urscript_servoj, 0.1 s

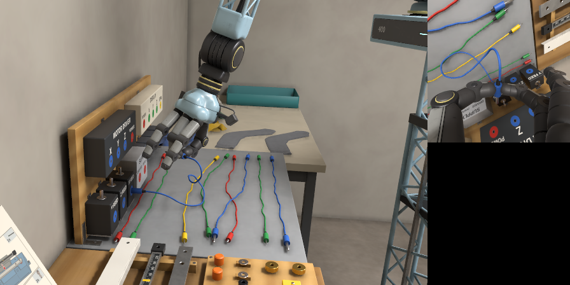R joints -14 58 -7 107 -43 -8 8, 763 105 161, 36 6 -93, 63 72 29, 6, tips 0 -17 157, 30 94 177, 0 13 160, -30 94 176. Torso joints 839. Base. Camera 880 1143 529, -18 -94 -30, -98 18 4
servoj([-0.2435, 1.0090, -0.1229, 1.8649, -0.7516, -0.1424, 0.1414])
rq_move(245)
set_thumb([0.000, -0.017, 0.157])
set_index([0.030, 0.094, 0.177])
set_middle([0.000, 0.013, 0.160])
set_ring([-0.030, 0.094, 0.176])
set_torso([0.839])
set_base([0.000, 0.000, 0.0000])

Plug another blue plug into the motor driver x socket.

servoj([-0.1938, 1.0094, -0.0101, 1.8157, -0.8148, -0.1109, 0.0632])
rq_move(255)
set_thumb([0.000, 0.005, 0.142])
set_middle([0.000, -0.021, 0.133])
set_base([0.000, 0.000, -0.0004])
